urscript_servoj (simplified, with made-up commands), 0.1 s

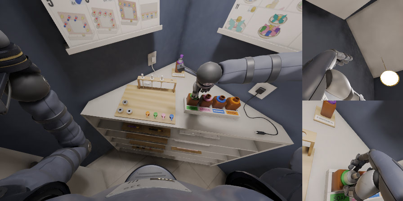R joints 119 50 -125 127 -117 83 -64, 484 -251 988, 0 2 -100, 79 -62 -1, 38, tips 15 20 124, 24 73 125, 7 73 126, -10 39 65, -22 39 59. L joints 30 13 8 141 -26 1 108, 344 219 1435, 32 -63 70, 20 -68 -71, 96, tips 15 12 123, 21 -106 124, 4 -106 125, -13 -107 122, -28 -104 102. Torso joints 688. Camera 126 -3 1393, 62 -3 -78, -4 -100 0
right: servoj([2.0822, 0.8759, -2.1861, 2.2079, -2.0348, 1.4475, -1.1192])
right: rq_move(153)
right: set_thumb([0.015, 0.020, 0.124])
right: set_index([0.024, 0.073, 0.125])
right: set_middle([0.007, 0.073, 0.126])
right: set_ring([-0.010, 0.039, 0.065])
right: set_little([-0.022, 0.039, 0.059])
left: servoj([0.5311, 0.2189, 0.1324, 2.4550, -0.4610, 0.0194, 1.8872])
left: rq_move(0)
left: set_thumb([0.015, 0.012, 0.123])
left: set_index([0.021, -0.106, 0.124])
left: set_middle([0.004, -0.106, 0.125])
left: set_ring([-0.013, -0.107, 0.122])
left: set_little([-0.028, -0.104, 0.102])
set_torso([0.688])

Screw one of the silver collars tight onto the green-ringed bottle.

right: servoj([2.0846, 1.0786, -2.1846, 2.2575, -2.1454, 1.1750, -1.6321])
right: rq_move(154)
right: set_thumb([0.015, 0.021, 0.124])
right: set_ring([-0.010, 0.039, 0.066])
right: set_little([-0.022, 0.040, 0.059])
left: servoj([0.5297, 0.2182, 0.1330, 2.4555, -0.4615, 0.0196, 1.8871])
